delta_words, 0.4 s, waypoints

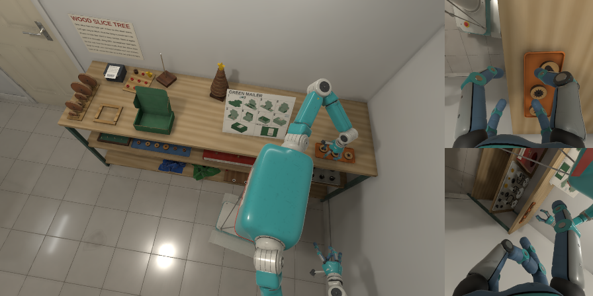R 574 1210 58, 20 47 86, 33 -86 40, 0, tips 0 23 84, 73 0 123, 0 12 125, -67 0 127. L 717 1259 604, -1 100 -1, -56 0 83, 69, tips 0 41 123, 41 0 123, 0 -41 123, -41 0 123. Base. Camera 2176, 4 90 44, 100 -5 0

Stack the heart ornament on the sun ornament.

R right 1 tipaway 0t500500501i500500500m500495499r500500500 L right 23 down 51 away 83 ccw 1t500500500i500500500m500500500r500500501 B500500500
